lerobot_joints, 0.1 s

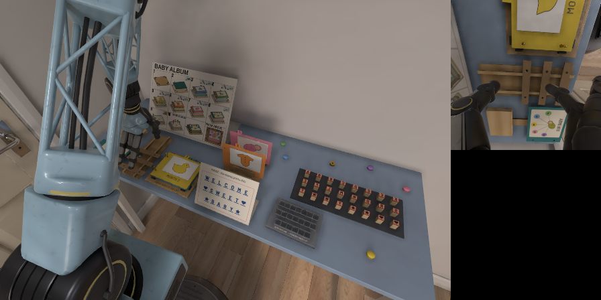R joints -1 40 35 117 -40 36 -111, 563 281 871, 0 -1 -100, -100 10 0, 91, tips 0 -64 176, 30 125 157, 0 50 178, -30 125 157. Torso joints 506. Base. Camera 51 -281 1540, 63 26 -73, 34 -94 -4
{"j1.pos": -0.9, "j2.pos": 40.2, "j3.pos": 35.4, "j4.pos": 116.9, "j5.pos": -40.1, "j6.pos": 35.8, "j7.pos": -110.7, "grip.pos": 60, "thumb_x.pos": 0.0, "thumb_y.pos": -64.3, "thumb_z.pos": 176.3, "index_x.pos": 30.3, "index_y.pos": 125.0, "index_z.pos": 156.7, "middle_x.pos": 0.0, "middle_y.pos": 50.2, "middle_z.pos": 177.8, "ring_x.pos": -30.3, "ring_y.pos": 124.8, "ring_z.pos": 156.9, "t1.pos": 505.8, "forward.pos": 0.0, "left.pos": 0.0, "turn_left.pos": 0.0}

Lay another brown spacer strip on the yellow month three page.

{"j1.pos": -2.6, "j2.pos": 41.5, "j3.pos": 34.5, "j4.pos": 115.9, "j5.pos": -40.8, "j6.pos": 35.2, "j7.pos": -109.3, "grip.pos": 48, "thumb_x.pos": 0.0, "thumb_y.pos": -55.3, "thumb_z.pos": 176.3, "index_x.pos": 30.3, "index_y.pos": 125.1, "index_z.pos": 157.1, "middle_x.pos": 0.0, "middle_y.pos": 39.2, "middle_z.pos": 166.8, "ring_x.pos": -30.3, "ring_y.pos": 124.5, "ring_z.pos": 156.4, "t1.pos": 505.8, "forward.pos": -0.2, "left.pos": 0.0, "turn_left.pos": 0.0}
